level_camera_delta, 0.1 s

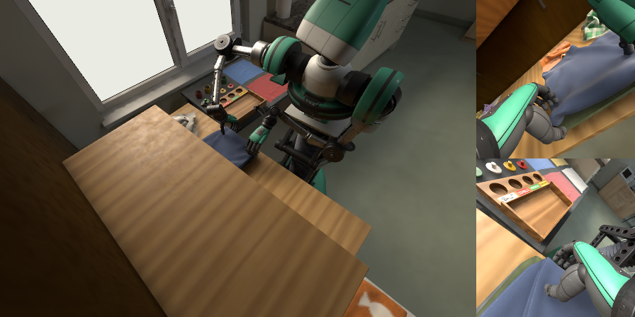R -111 893 840, -10 99 -11, 66 15 74, 50, tips 15 14 124, 21 79 125, 4 78 125, -12 78 121, -28 79 109. L 28 891 696, -13 98 -13, 70 18 69, 52, tips 13 -12 124, 21 -79 125, 4 -79 125, -12 -76 122, -28 -79 110. Base. Camera 949, -5 81 58, 100 6 0

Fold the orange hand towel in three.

R500500500500500500497t500501500i500499500m500500500r499500500l501501500 L500500500500500500496t501497500i500501501m500501500r500499500l500498500 B500500500
